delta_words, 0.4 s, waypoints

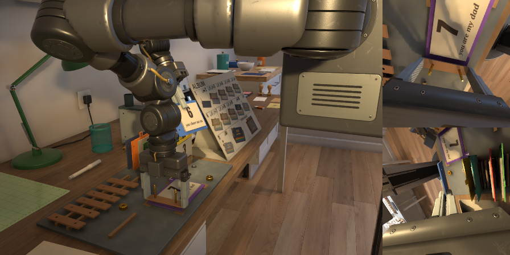R -33 200 892, 39 85 -35, -73 52 45, 5. L -74 388 678, 0 100 0, 90 0 -44, 99. Base. Camera 422, -1 29 96, 100 2 0

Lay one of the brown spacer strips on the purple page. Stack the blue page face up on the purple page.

R right 0 close 5 L down 7 close 11 B500500500
